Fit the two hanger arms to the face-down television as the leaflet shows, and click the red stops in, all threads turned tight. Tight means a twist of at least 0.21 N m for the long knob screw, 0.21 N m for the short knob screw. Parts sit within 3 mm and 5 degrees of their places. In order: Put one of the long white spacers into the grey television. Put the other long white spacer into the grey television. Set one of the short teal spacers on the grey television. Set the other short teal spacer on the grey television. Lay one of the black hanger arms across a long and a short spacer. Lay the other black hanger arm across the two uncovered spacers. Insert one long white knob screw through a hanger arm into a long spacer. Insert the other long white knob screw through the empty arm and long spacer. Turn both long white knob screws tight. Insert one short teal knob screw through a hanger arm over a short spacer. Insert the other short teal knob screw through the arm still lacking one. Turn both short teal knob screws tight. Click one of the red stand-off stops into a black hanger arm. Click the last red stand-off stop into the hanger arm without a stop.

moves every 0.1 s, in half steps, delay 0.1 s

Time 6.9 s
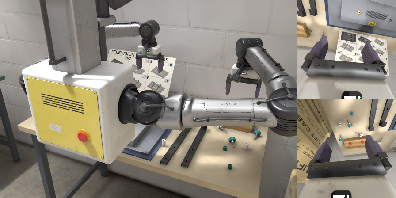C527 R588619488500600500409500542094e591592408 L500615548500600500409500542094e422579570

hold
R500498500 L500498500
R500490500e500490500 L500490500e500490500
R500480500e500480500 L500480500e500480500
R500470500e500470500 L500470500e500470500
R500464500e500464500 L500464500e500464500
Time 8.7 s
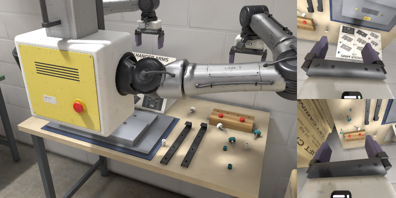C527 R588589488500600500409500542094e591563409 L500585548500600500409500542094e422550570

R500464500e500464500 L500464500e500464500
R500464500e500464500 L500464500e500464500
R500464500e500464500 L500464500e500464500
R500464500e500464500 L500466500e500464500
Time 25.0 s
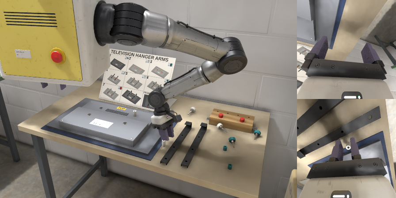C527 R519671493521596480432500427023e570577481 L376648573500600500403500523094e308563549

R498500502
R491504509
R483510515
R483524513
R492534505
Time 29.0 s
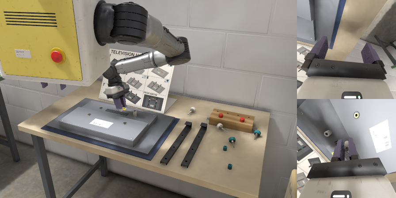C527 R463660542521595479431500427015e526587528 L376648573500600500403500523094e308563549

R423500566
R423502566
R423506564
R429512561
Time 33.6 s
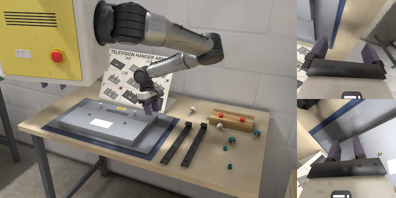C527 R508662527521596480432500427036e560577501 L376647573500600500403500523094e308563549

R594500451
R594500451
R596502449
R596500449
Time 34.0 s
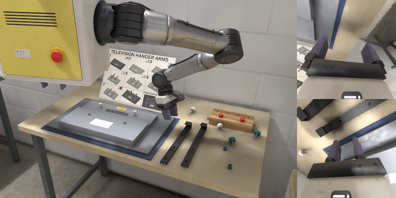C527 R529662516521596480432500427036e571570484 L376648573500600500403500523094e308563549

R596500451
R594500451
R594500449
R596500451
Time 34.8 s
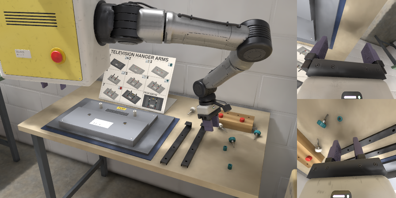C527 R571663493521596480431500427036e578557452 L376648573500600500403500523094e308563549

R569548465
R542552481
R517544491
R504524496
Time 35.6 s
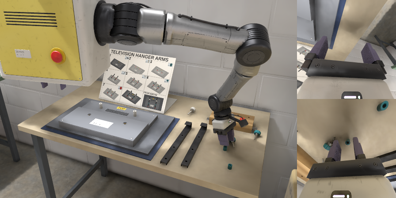C527 R581674488522595480432500427036e578561455 L376647573500600500403500523094e308563549

R498532500
R498534500
R500526500502500502500
R500516500
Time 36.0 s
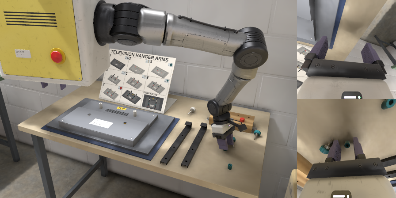C527 R580681488521596480432500427036e577565459 L376647573500600500403500523094e308563549

R500504500500500500500
hold
hold
R500500500500500500464
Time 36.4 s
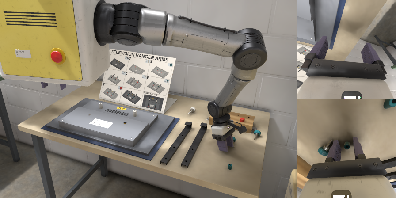C527 R580681488521596480432500427036e577565459 L376648573500600500403500523094e308563549

hold
hold
hold
hold
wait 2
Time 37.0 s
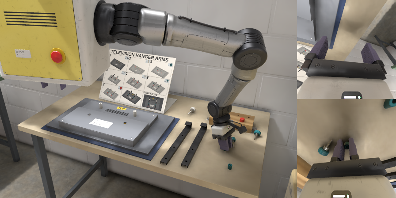C527 R580681488521596480432500427015e577565459 L376648573500600500403500523094e308563549

hold
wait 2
R498478500
R496454502
R483430507
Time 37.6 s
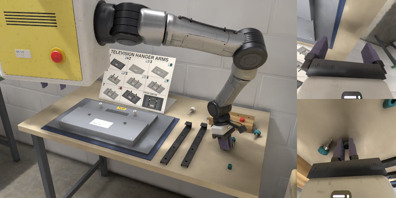C527 R580678488521596480432500427015e578562456 L376647573500600500403500523094e308563549

R461420511
R434436521
R412460527e501496514
R399482532e499510542
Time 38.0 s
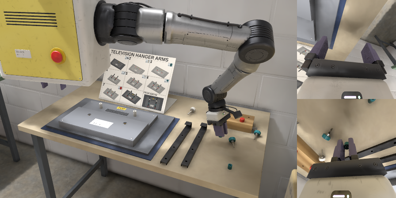C527 R570663491521596480432500427015e578557452 L376648573500600500403500523094e308563549

R395496532e496522558
R395500532
R397500532
R397502532
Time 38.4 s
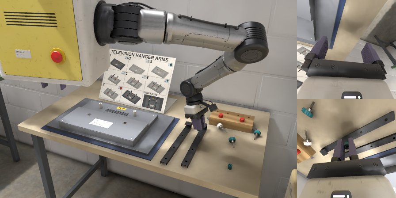C527 R547662499522596480432500427015e577563466 L376648573500600500403500523094e308563549

R397502530
R395500532e470538582
R397500532e463538583
R397500532e456542583
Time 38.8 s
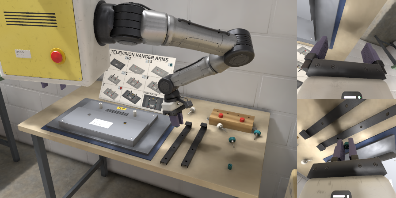C527 R524662506522596480432500427015e570572483 L376647573500600500403500523094e308563549

R397500530e450544578
R397500532e444540580
R395500534
R397500532
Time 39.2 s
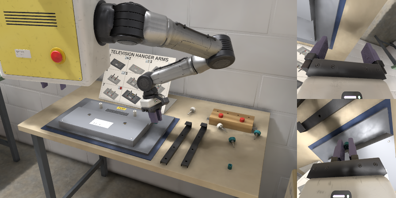C527 R501662514522596480432500427015e558581501 L376648573500600500403500523094e308563549

R397502530
R399502530
R406502529e423528556
R426504522
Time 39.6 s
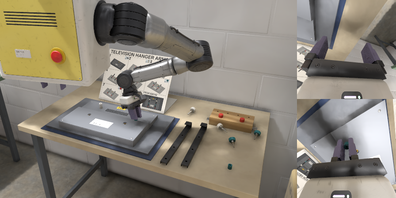C527 R482662520522596480432500427015e546588512 L376648573500600500403500523094e308563549

R451504516
R477504506
hold
hold
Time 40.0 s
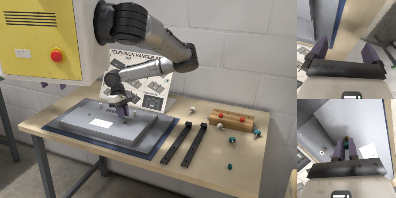C527 R470663524521596480432500427015e535591519 L376647573500600500403500523094e308563549

hold
hold
hold
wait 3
R506512494
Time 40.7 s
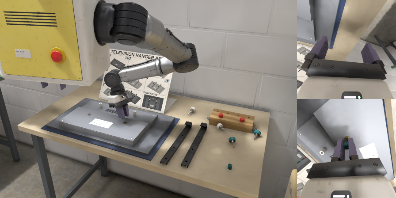C527 R470663524521596480432500427015e536591518 L376648573500600500403500523094e308563549

R511522491
R509524491
R504518494
R502514498
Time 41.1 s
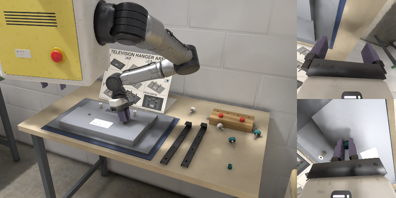C527 R472667522521596480432500427015e536593517 L376648573500600500403500523094e308563549

R500512500
hold
hold
hold
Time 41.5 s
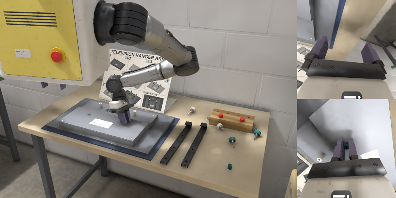C527 R472669522521596480432500427015e536594516 L376648573500600500403500523094e308563549

R500500500500500500515
hold
hold
hold
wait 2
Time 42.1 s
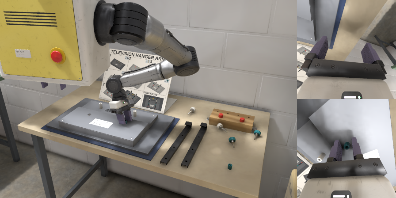C527 R472669522521596480432500427030e536594516 L376648573500600500403500523094e308563549

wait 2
R506482496500500500506
R517464491
R544464475
R571476459e569468461
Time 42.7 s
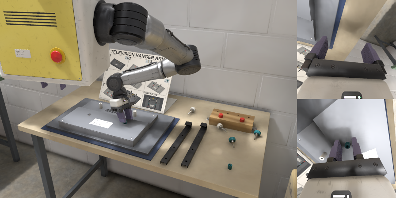C527 R474664521521596480432500427036e542591514 L376647573500600500403500523094e308563549

R586488448e576466446
R590494449e575466436
R590498449e572466429
R590500449e568466423
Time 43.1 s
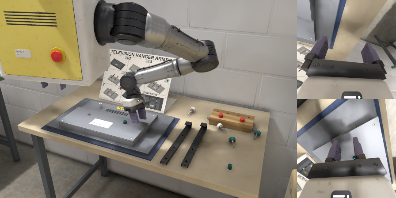C527 R490662511521596480432500427036e554585504 L376647573500600500403500523094e308563549

R590502447e562462419
R588502449e559458416
R588500449e551456414
R590500449e545454411
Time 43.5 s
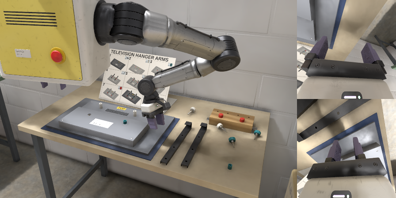C527 R513662498521596480432500427036e570574481 L376648573500600500403500523094e308563549

R590500449
R590500449
R590500449
R588500449
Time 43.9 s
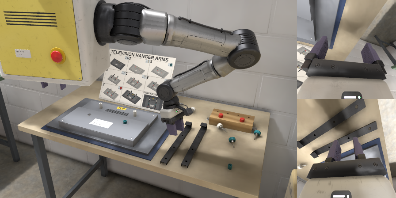C527 R532662486521596480432500427036e577564461 L376648573500600500403500523094e308563549

R590500449
R590500449
R590500447
R588500449
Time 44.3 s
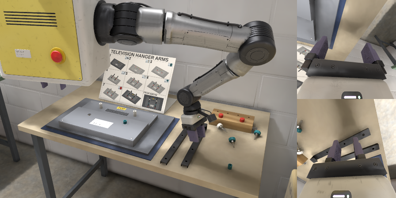C527 R552662474521596480432500427036e578554442 L376648573500600500403500523094e308563549

R588504449
R588510451
R578530456
R563550465
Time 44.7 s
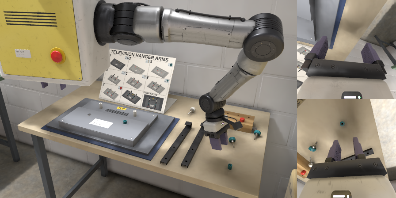C527 R572664463521596480432500427036e577549434 L376648573500600500403500523094e308563549

R536552481
R515542493
R502524498
hold
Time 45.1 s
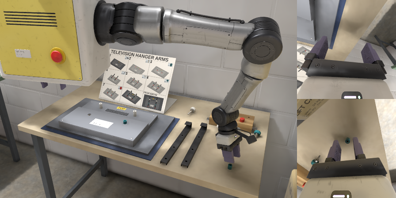C527 R578674459521596480432500427036e578554439 L376647573500600500403500523094e308563549

hold
hold
R500516500
R500532500498500498500
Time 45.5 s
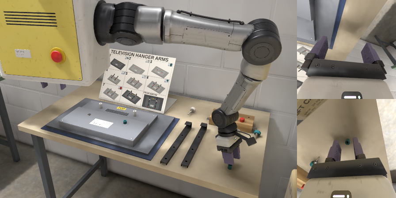C527 R578675459521596480432500427036e578555440 L376648573500600500403500523094e308563549

R498534500
R498526500500500500500
R500514498
hold
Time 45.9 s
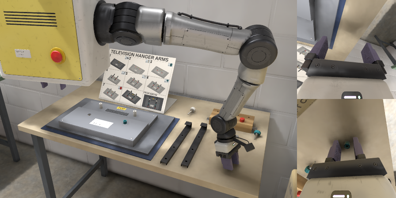C527 R578681458522595479432500427036e578559445 L376647573500600500403500523094e308563549

hold
hold
R500500502500500500464
hold
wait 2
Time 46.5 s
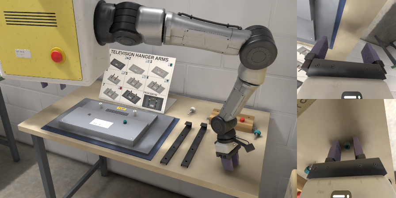C527 R578681459522595479432500427027e578559445 L376647573500600500403500523094e308563549

hold
hold
hold
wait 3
R500478500
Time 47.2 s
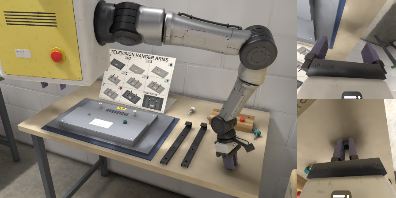C527 R578681459522595480432500427015e578559445 L376648573500600500403500523094e308563549

R496452502
R488426505
R475412514
R450420526
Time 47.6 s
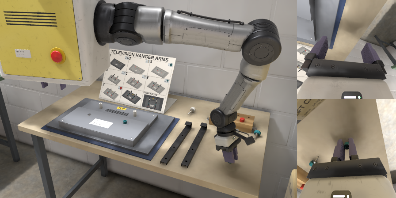C527 R576669460522595480432500427015e577549434 L376648573500600500403500523094e308563549

R427442540
R410470549
R404490553
R402498553
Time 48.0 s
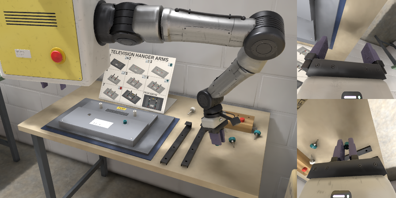C527 R560658469522595480432500427015e577551437 L376648573500600500403500523094e308563549

R402500555
R402502553e499552586
R402502553
R404500553
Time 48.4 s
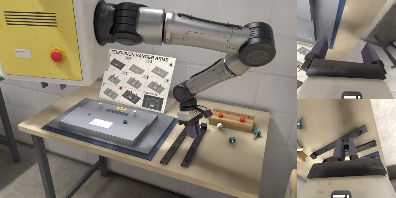C527 R538658481522595480432500427015e578562456 L376648573500600500403500523094e308563549

R404500551
R404500553
R402502553e462554601
R402502553e452552603
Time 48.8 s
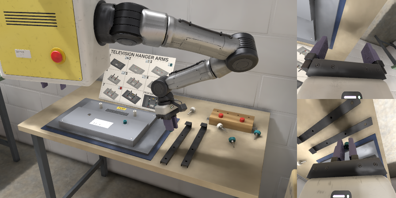C527 R517658493522595479432500427015e571575477 L376648573500600500403500523094e308563549

R404500553e444550596
R402500553e437548591
R402500551e431544585
R404500553e426540581
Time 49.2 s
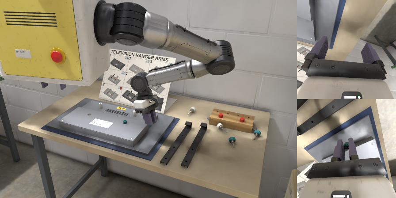C527 R496658505522595479432500427015e557586498 L376647573500600500403500523094e308563549

R404500553e422536574
R404500553e418532570
R402500553e415528564
R404500551e411522557
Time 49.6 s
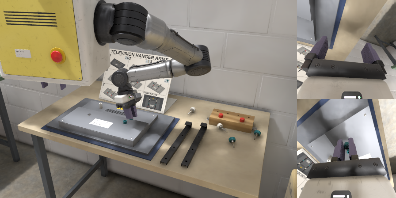C527 R474658517522595479432500427015e539593514 L376648573500600500403500523094e308563549

R404500551
R404500553
R404500553
R404500553
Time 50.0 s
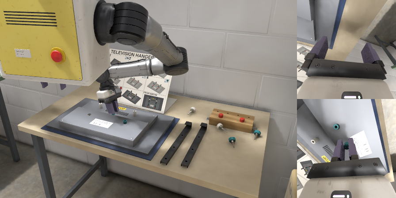C527 R453658528522595479432500427015e519597525 L376648573500600500403500523094e308563549

R404502553
R406506551
R412510547e404498521
R435520535e427500512
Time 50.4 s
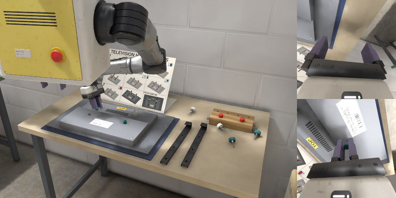C527 R432659540522595479432500427015e497598531 L376648573500600500403500523094e308563549

R462526521
R485518507
hold
R502500502
